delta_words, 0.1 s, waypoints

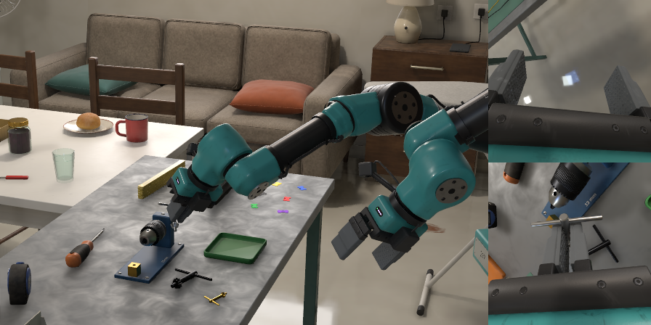R -128 656 1553, -52 82 26, 79 35 50, 7. L 205 579 1213, -58 79 18, 74 42 52, 94. Camera 789, 1 33 94, 100 -2 0

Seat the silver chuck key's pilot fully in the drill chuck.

R left 11 up 6 near 4 tipaway 7 ccw 4 tipleft 4 close 7 L right 0
